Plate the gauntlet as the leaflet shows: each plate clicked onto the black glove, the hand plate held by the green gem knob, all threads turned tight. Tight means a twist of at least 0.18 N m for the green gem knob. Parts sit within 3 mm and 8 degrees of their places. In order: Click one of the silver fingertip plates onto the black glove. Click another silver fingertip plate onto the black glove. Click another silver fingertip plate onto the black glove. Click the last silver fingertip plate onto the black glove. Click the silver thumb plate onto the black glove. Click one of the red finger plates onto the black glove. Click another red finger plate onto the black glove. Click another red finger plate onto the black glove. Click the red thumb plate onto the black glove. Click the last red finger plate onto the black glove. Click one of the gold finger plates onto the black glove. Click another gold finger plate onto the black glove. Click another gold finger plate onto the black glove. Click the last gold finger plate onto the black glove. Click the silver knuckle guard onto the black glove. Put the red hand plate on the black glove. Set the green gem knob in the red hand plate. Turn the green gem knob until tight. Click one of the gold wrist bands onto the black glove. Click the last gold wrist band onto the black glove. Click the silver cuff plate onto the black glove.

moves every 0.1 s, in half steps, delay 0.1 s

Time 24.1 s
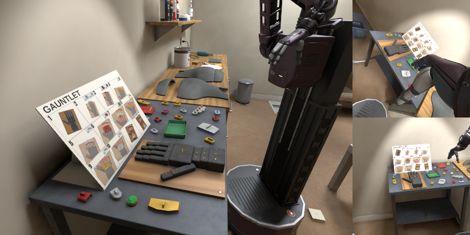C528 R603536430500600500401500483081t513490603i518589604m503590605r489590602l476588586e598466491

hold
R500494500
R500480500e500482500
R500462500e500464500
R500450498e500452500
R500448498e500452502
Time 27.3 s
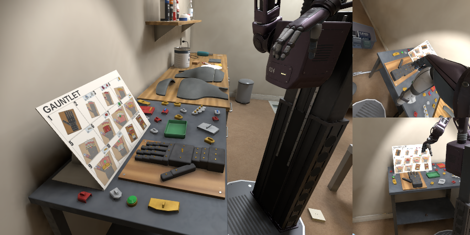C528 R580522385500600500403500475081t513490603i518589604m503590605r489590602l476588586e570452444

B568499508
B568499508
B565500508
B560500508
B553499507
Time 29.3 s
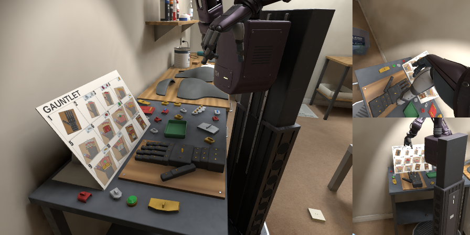C528 R529522369500600500405500470065t513490603i514589604m504546586r490547592l480558590e516452428

Rr501498484l501496474
Rm500499497l501501492
R498504498t500504501i500496501r500500498l500501496
R480526486500492500500t500512501i500488501m500500499e505500497
R456552473500484500500t500514501i500488501e489512486
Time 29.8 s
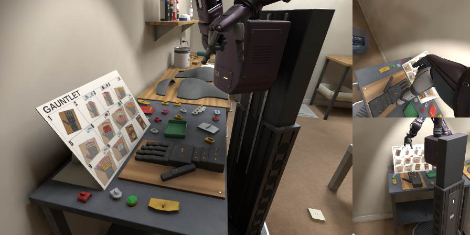C528 R529522369500600500405500470058t513490604i513586605m505536563r492533556l482532552e516452428

R432574462500476500500t500512500i500491499e452532474
R417584457500474500500t500511500i500492499e407564465
R406588457500472500500t500513500i500490500e374596469
R400586460500474500500t500512500i500488500e357622482
R396580467498476500500t500510500i500488500e365632502
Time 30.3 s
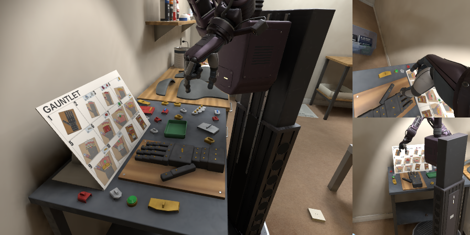C528 R513539360500600501412500453030t513510605i513568605m505537562r492534556l482533550e501463422

R391576473498478500500t500509500i500488500e380636521
R388568478498480502500t500509500i500495500e406622534
R381566483500482502500t500503500i500495500
R383566485500482502500t500504500
R388572488500484502500t500507498i501490498m500500499r500500499e461578535
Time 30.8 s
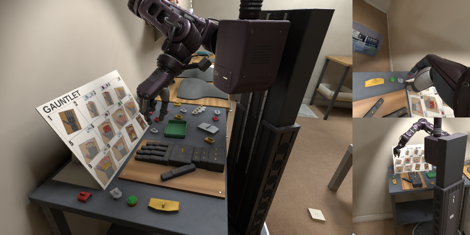C528 R483558353501600501422501437009t513524605i513554606m505537562r492534556l482533550e473495428

R402586491498486502500t500502500i500499500m501500500r499500500e469582524
R416602492498488500500r500500501e477584514
R434614493498490500500m500500501r500500501e485586503
R450622494500494502500e493590496
R468626498500496502500
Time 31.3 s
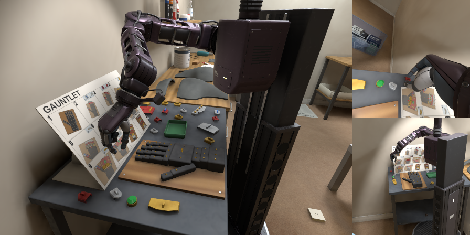C528 R462581351501600501430501429005t513526605i513552606m506537563r492534556l482533550e468515430

R482624499e507588485
R492600498e510568490
R496572499e510550492
R498540500498500502500e507528497
R502524500
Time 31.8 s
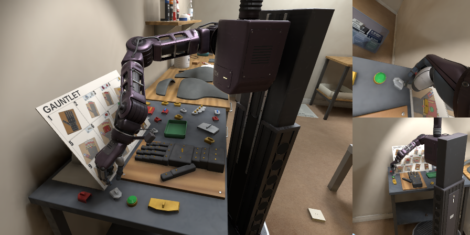C528 R458606351501600501431501428006t513526605i513552606m505537563r492534556l482533550e470531428

hold
hold
hold
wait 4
R504498499
hold
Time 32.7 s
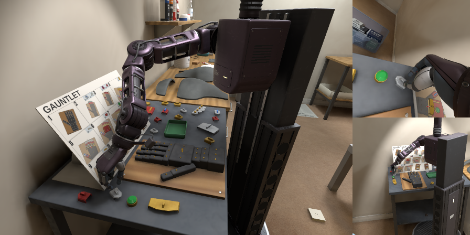C528 R458607351500600500431500428006t513526605i513552606m505537563r492534556l482533550e470532428

hold
hold
R502502500
R502506498
R502510498
R502512498
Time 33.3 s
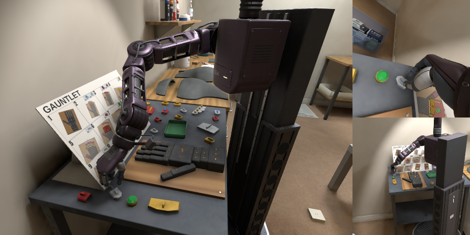C528 R458608351500600500431500428006t513526605i513552606m505537563r492534556l482533550e470532427

R502512500
R500512500
R500512500e502518502
R502512498e503526507
R502512500e502526509
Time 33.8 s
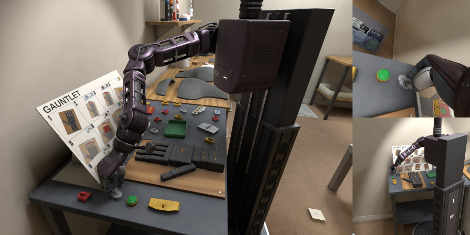C528 R458611351500600500431500428006t513526605i513552606m505537563r492534556l482533550e471535427

R502510500
R502512500
R502512498
R502512498
hold
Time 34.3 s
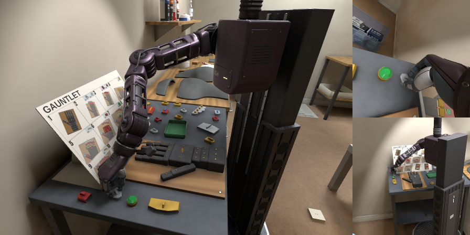C528 R458614350500600500431500428006t513526605i513552606m505537563r492534556l482533550e472539428

R502498500t500501500
hold
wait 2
Ri499500499
hold
Rt500507500i501495500
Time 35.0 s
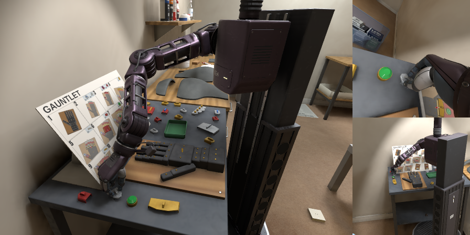C528 R458614351500600500431500428005t513526605i513552605m505537563r492534556l482533550e472539428

R502496500i500497501
Rt500507499i501496500
R502498500502498500500t500507499i501494499
Rt500505498m500500499r500500499
Rt501509497i501491497m500500497r500500498l501500498
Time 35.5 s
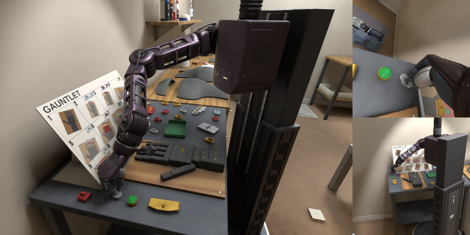C528 R458613351500600500431500427000t513532605i513550606m505537563r492534556l482533550e471539428

R502500498i501491497r500500497
Rm500500497
Rm500500497r500500498l500500498
Rt500508497r500500498
R502496500
R502490500t501508497m500500497r500500498l501501498
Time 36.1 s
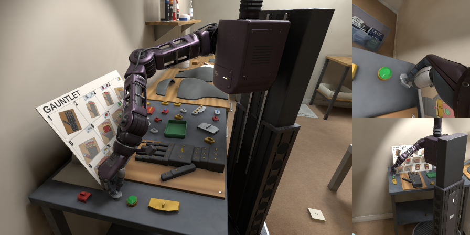C528 R458613351500600501432500427000t513533604i513547605m505537558r492533552l482533547e471539428

R506462501500496502500
R511430504500490502500
R526410511500472500500m500500498r500501498l500501499e476428530
R543410521500452498500e475418542
R556432527500436500500e480426541
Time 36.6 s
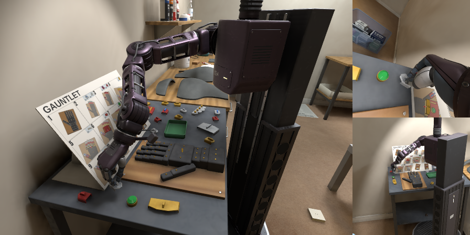C528 R460602351499600500438500422000t512533604i513548606m505537555r492534550l482534545e468531432

R564458529500428500500
R568484530502424498500e492462529
R568490530502422498500
R568500530500422498500e493500527
R565502531500422500500e493524527
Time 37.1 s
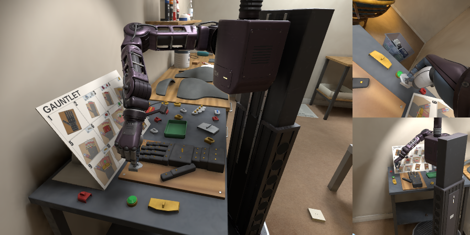C528 R476592359499600501498501400000t512533604i513548606m505537554r492534549l482535544e465517441

R561502532500422498500e495532526
R557500534500422498500e498534522
R553500533500422498500e499542516
R544502535500422498500e502548513
R535502538500420498500e503544507
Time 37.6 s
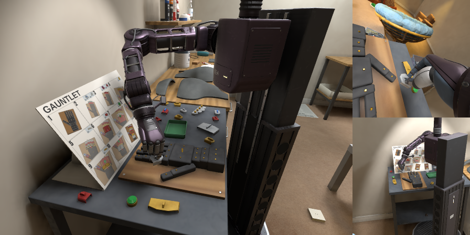C528 R490593367498600500559501419000t512533604i513548606m505537554r492534549l482535544e464526446

R525498540500420498500e504534499
R519500540500422500500e504522489
R512500541502422500500e505514487
R506502544502420500500e504502480
R497502546502420498500e503490474
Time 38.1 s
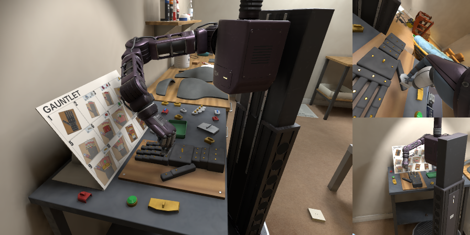C528 R494592376499600499594501466000t512533604i513548606m505537554r492534549l482535544e465531445

R486500548502422498500e501472472
R480500549502422500500e501456472
R472500551502422500500e503444464
R467500553502420500500e505438464
R463500554502422500500e509440467
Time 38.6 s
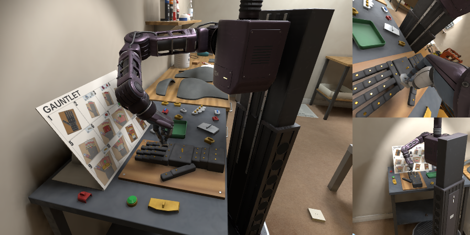C528 R490593389499600499595501531000t512533604i513548606m505537554r492534549l482535544e465523439

R461498553502422500500e512434472
R461504553502422500500e511448476
R461506553502424500500e509458483
R461522552502426502500e506476491
R464538548502432502500e504498493
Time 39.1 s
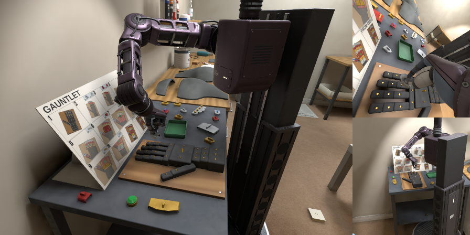C528 R481593402500600499557500582000t512533604i513548606m505537554r492534549l482535544e468510433

R475548534500450502500
R486548520500470500500
R496538507500488500500
R500520502
R500506500500498502500
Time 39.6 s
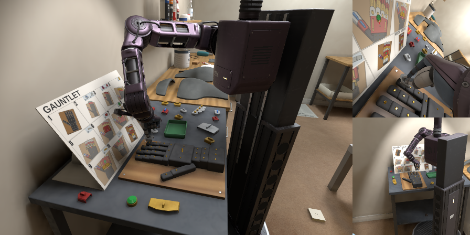C528 R475604409500600499523500597000t512533604i513548606m505537554r492534549l482535544e468514432

hold
R502500500
hold
hold
R502500498502502500500
R503502496506508503500
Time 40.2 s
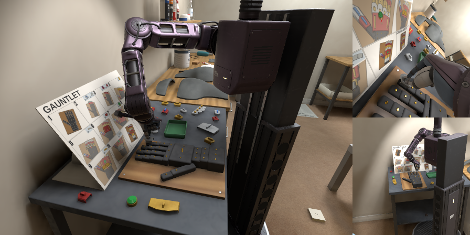C528 R475604410499600499522501598000t512533604i513548606m505537554r492534549l482535544e468514432

R503506494507510504500
R503510496
R502512498
R502512500
R502512498
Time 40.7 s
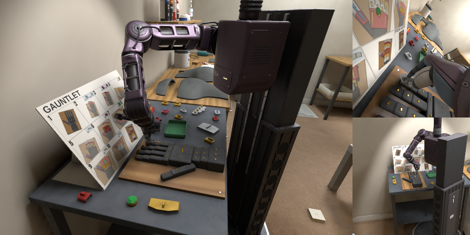C528 R475606409498600503527498596000t512533604i513548606m505537554r492534549l482535544e468517430

R502512498
R502512498
R502514500
R502518500500500500500
R502522500
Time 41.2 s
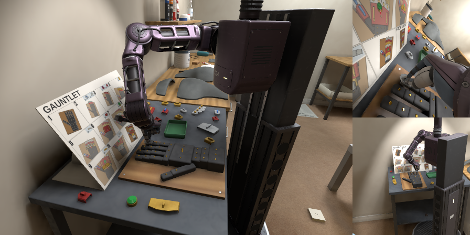C528 R475608409497600503527498596000t513533604i513547605m505537554r492534549l482535544e468519430

R502526500e504514489
R500500500500500500500
Re497504504
hold
hold
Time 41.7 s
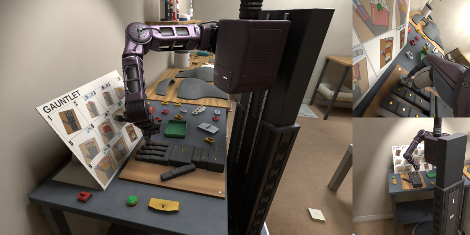C528 R475608409497600503527498596000t513533604i513547605m505537554r492534549l482535544e468518429

hold
hold
R502500500t501506498i501494498r500501499
R502494500t500502499i500498499r500501500
R502468500t500499500i500501500r500499500
R502436500t500497500i500503500r500499500e501446506
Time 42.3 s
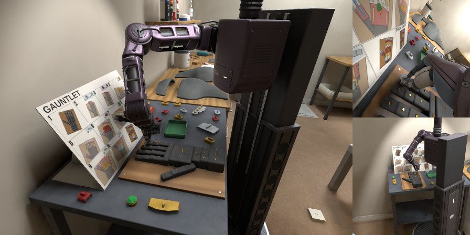C528 R475608409497600503527498596000t512532604i513548605m505537554r492535549l482535544e468517430

R502418498t500495500i499506500e505426505
R502426498t500494500m500500502r500500502l500499501e510428500
R502452498500500498500m500498504r500501504e508452500
Rm500499506l501498503
Rm500500504r500500503l501498503
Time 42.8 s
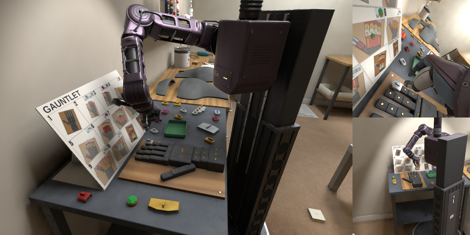C528 R475593409497600503527498596005t512527604i513553605m505537556r492534551l482534545e469504431

Rm500501503
Rm500500502r500500502
R502496498m500500502l500500501
R502486498m500500502r500500501e500488500
R502472498l500500501e500472500
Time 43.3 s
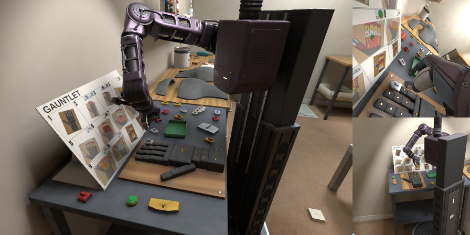C528 R475592409498600503527498596006t512526604i513554605m506536561r492534555l483532548e469504431

R502458500r500499501e500458500
R502448500e500450502
R502440500l500501501e501444504
R502448498e502452502
R502460498e500462500
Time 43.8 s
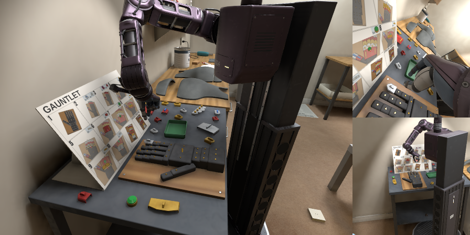C528 R475579409498600503527498596006t512526604i513554605m506536562r492533556l482533550e470491432

R502462498e498462500
R502454498e500456500
R502458498e500458498
R502458498e500458500
R502458500e500458500
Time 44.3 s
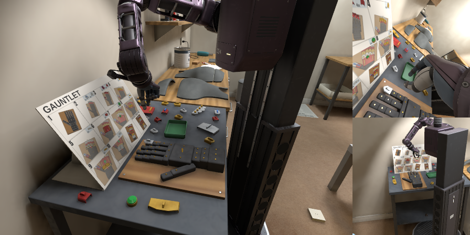C528 R475569409498600503527498596006t512526604i513554605m506536562r492533556l482533550e469482432

R502458498e500458500
R502460500e500460500
R502460498e500460500
R502462498e500462498
R502472498e499468496
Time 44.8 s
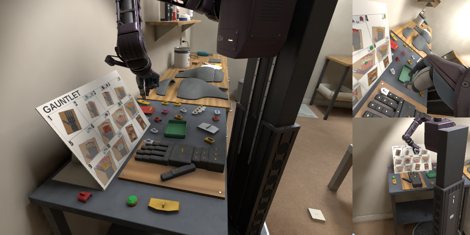C528 R475560409498600503527498596006t512526604i513554605m506536562r492533556l482533550e469473432

hold
hold
hold
hold
hold
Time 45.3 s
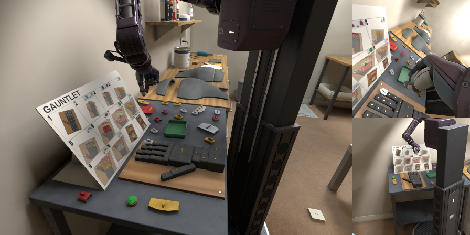C528 R475558409498600503527498596006t512526604i513554605m506536562r492533556l482533550e469470431

R520512534500508500500t500496500i500502500
R535526570500516500500
R549540603498522500500i500502500
R551544612498524500500e477528587
R557546617498524500500
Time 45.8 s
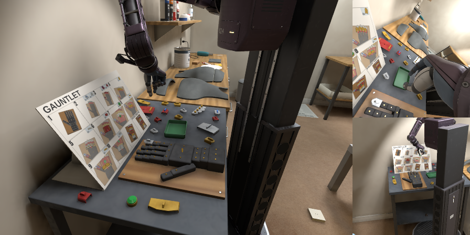C528 R482565426498600502539499592011t512522604i513556605m506536563r492533556l482533550e466472443

R557544617500524498500e486544603
R557544615500524498500e492554623
R555544615500526500500e503560631
R555546617498526500500
R557546617498524500500e536558648
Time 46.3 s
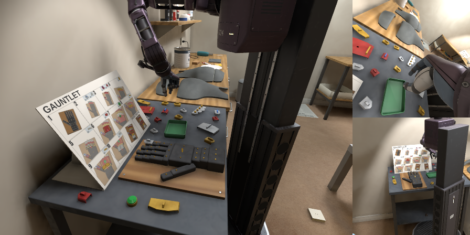C528 R494575452499600502555499583011t512522604i513556605m506536563r492533556l482533550e464482466

R557546615500524500500e559564658
R557546615500524500500e579558656
R553554612500524500500e589546638
R551564606500524500500e595540618
R543578592500520500500e585546584
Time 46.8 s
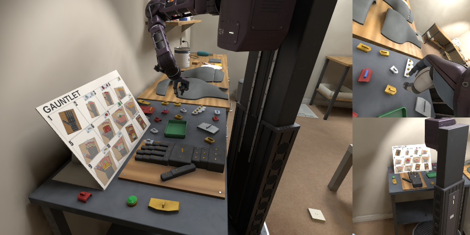C528 R507588480500600500571500570011t512522604i513556605m506536563r492533556l482533550e479496502

R534586574500516500500e565548552
R522578545e539546522
R512562521500504502500e520542502
R503538505e509526498
R500520500e506516499
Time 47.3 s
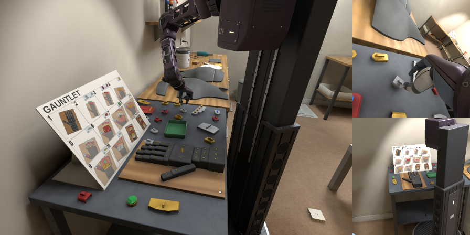C528 R514606494500600500578500563011t512522604i513556605m506536563r492533556l482533550e492507513

R500506498e506506503
hold
hold
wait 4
R498500498
hold
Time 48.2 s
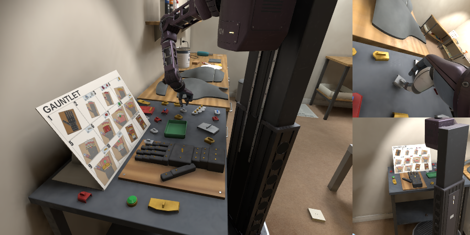C528 R514608494500600500578500563011t512522604i513556605m506536563r492533556l482533550e493509513

hold
hold
R499516496500502498500t500504500i500495500
R499530496e504526491
R499532496i500495500
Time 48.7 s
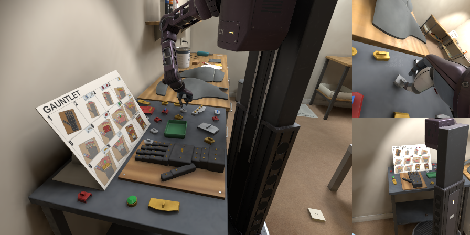C528 R513610494500600500578500562008t512524604i513554606m506536563r492533556l482533550e493512511

R500520498t500503500i501495500
Rt500503501i501495500
Ri501494500
Rt500504500i500494500
Rt500506500
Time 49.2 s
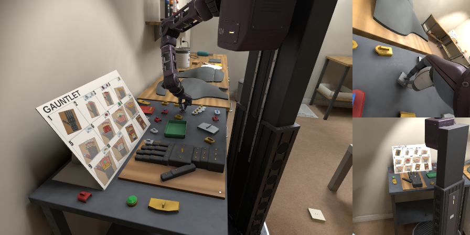C528 R513613493501600500578500562001t513528605i514547606m506536563r492533556l482533550e493514511

Rt500502499
Rt501507498i501494498m500500499r500500499l500500499
Rt501509497i501492497m500500497r500500497l500500498
Rt501510497
R502496498i501495498m500500497r500500497l500500498
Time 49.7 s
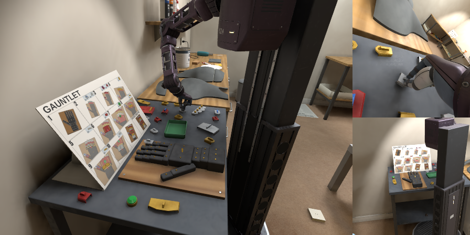C528 R513613493500600500578500562000t512528605i514542605m506536561r492533554l482533549e493514511

R501476496500502500500t501510497m500500497l501500498
R500444492500506500500r500500498
R499420475500516500500t502510497m500500497r500500498l500500498
R497410453502532500500
R495422432502548500500
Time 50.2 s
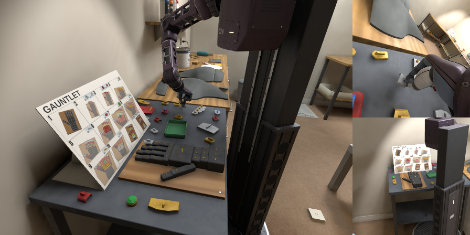C528 R513602491500600500583500556000t512528605i514542605m506536556r492533551l482533546e495506516

R492446415500560500500m500501498r499501499l500501499
R492472407500566500500
R491490402500568500500
R491498402500570500500
R486500404498570500500r500501499l500501499
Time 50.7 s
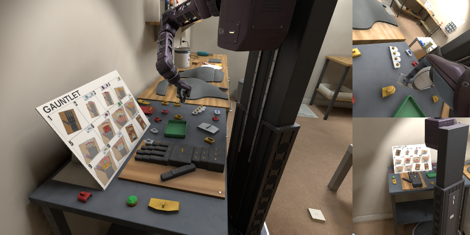C528 R511592472500600501599500515000t512528605i514542605m506537554r491534549l482534545e493506515

R482500405498570500500e482514478
R478500406498570500500
R469500406500570500500
R463500407498570500500
R458502410498568500500
